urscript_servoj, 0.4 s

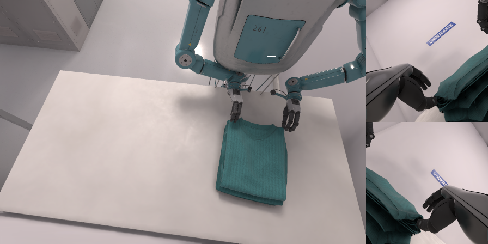R joints 23 19 -100 93 -71 -96 108, 347 -49 105, 81 -3 -59, 59 -2 81, 31, tips 15 24 124, 21 70 126, 4 69 125. L joints 25 48 -100 104 -79 -83 126, 356 194 105, 81 -9 -58, -58 6 -81, 30, tips 15 -24 124, 21 -69 125, 4 -69 125. Torso joints 425. Base. Camera 725 -241 860, -39 -5 -92, -15 99 1
servoj([0.4099, 0.3305, -1.7436, 1.6295, -1.2356, -1.6822, 1.8835]) # right
rq_move(174) # right
set_thumb([0.015, 0.024, 0.124]) # right
set_index([0.021, 0.070, 0.126]) # right
set_middle([0.004, 0.069, 0.125]) # right
servoj([0.4349, 0.8348, -1.7423, 1.8079, -1.3815, -1.4417, 2.1968]) # left
rq_move(175) # left
set_thumb([0.015, -0.024, 0.124]) # left
set_index([0.021, -0.069, 0.125]) # left
set_middle([0.004, -0.069, 0.125]) # left
set_torso([0.425])
set_base([0.000, 0.000, 0.0000])

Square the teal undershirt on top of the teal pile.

servoj([0.4039, 0.3319, -1.7463, 1.6412, -1.2430, -1.6904, 1.8740]) # right
rq_move(173) # right
set_thumb([0.015, 0.023, 0.125]) # right
set_index([0.021, 0.069, 0.126]) # right
servoj([0.4500, 0.8423, -1.7722, 1.8234, -1.3780, -1.4629, 2.1947]) # left
set_base([0.000, 0.000, -0.0002])
